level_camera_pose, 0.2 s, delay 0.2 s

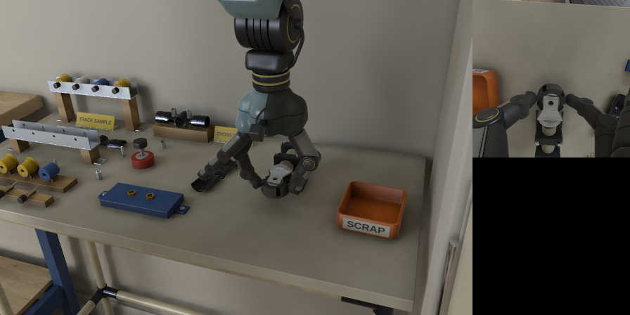R 41 440 702, 1 100 0, -93 1 37, 48, tips 0 -37 176, 30 124 158, 0 34 178, -30 121 160. Camera 500, -3 49 87, 100 6 0
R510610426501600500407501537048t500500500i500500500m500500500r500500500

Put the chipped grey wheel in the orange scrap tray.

R509610423501600500407501537030t500512497i500487510m500483495r500490508
